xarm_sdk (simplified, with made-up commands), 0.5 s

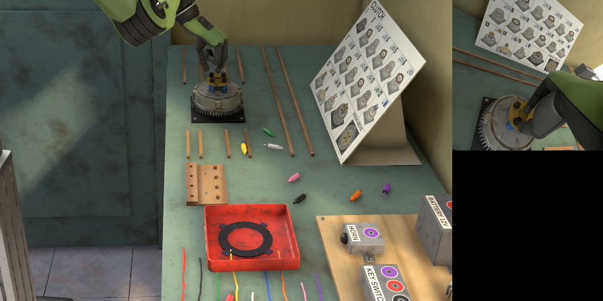R 373 -506 120, -1 -1 -100, -30 -96 1, 6, tips 15 32 125, 16 62 125, 6 44 72, -10 40 65. Base. Camera -1148 -604 814, 85 3 -53, 5 -100 3
arm.set_servo_cartesian([372.8, -505.9, 120.2, 179.2, 0.6, -17.2])
arm.set_gripper_position(52)
arm.move_thumb(14.6, 31.9, 124.5)
arm.move_index(15.7, 62.0, 125.3)
arm.move_middle(6.0, 43.6, 72.2)
arm.move_ring(-9.7, 39.9, 64.8)
base.move(0.0, 0.0, 0.0)

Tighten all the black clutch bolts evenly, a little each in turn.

arm.set_servo_cartesian([377.9, -505.1, 107.1, 180.4, -0.4, -25.8])
arm.set_gripper_position(47)
arm.move_thumb(14.9, 32.1, 124.7)
arm.move_index(15.5, 62.0, 125.3)
arm.move_middle(6.3, 43.6, 73.8)
arm.move_ring(-9.7, 39.9, 65.4)
